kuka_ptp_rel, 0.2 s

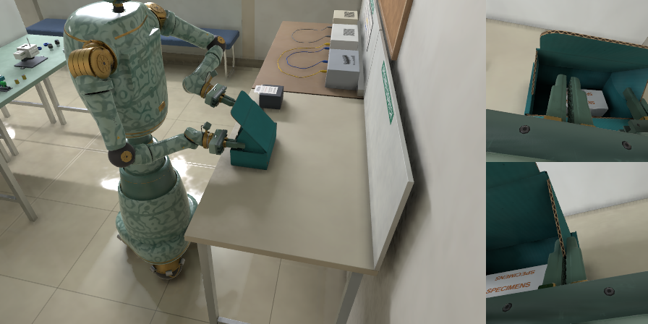R joints 16 18 -55 92 -58 -62 -66, 513 -96 105, 100 0 -1, 0 -100 0, 2. L joints 63 33 -106 125 8 -107 -47, 451 74 181, 95 -15 -28, -16 -99 0, 4. Torso joints 379. Base. Camera 772 -1173 919, -18 75 -63, 98 22 -2

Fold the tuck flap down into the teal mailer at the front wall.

R: GRIP(0.0)
L: PTP_REL {A1 4.65, A2 -1.56, A3 6.92, A4 6.45, A5 16.97, A6 -0.42, A7 -8.22}
L: GRIP(0.9)
